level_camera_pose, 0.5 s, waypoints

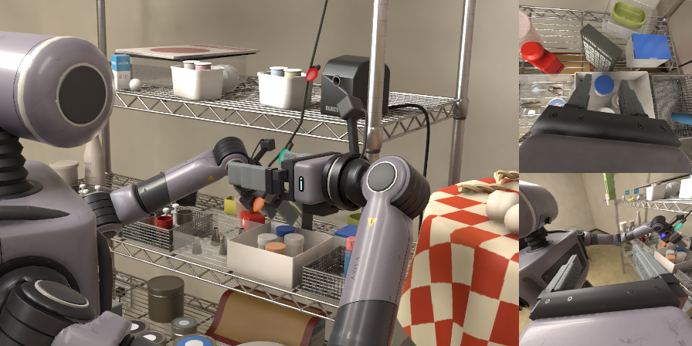R 12 238 935, -70 8 71, 71 3 70, 94. L 55 476 1477, 50 72 49, 69 1 -72, 49. Camera 581, 0 25 97, 100 -2 0
R503559484430508571571503570094 L514619619550572549569501428049

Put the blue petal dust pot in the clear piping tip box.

L517626622528587541582500443049
